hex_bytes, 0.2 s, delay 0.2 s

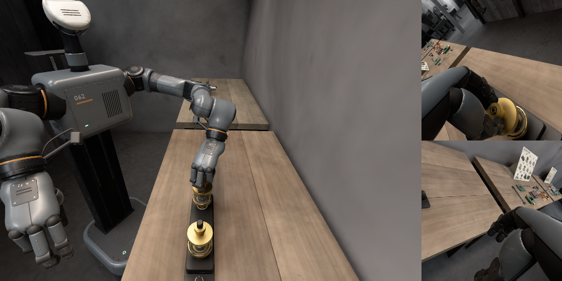R -283 364 222, 0 100 0, 53 0 -85, 62, tips 17 7 124, 27 86 125, 6 86 125, -13 40 67. L -14 421 445, 1 100 0, 40 0 92, 26, tips 17 -25 123, 25 -67 124, 6 -68 124, -13 -41 60. Base. Camera 564, 1 52 85, 100 -2 0

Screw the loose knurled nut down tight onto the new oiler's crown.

80080080080080080059180080080080080080080080080080080080080280A7FC7F97F932EBBF800800800800800800800800800800800800800800800
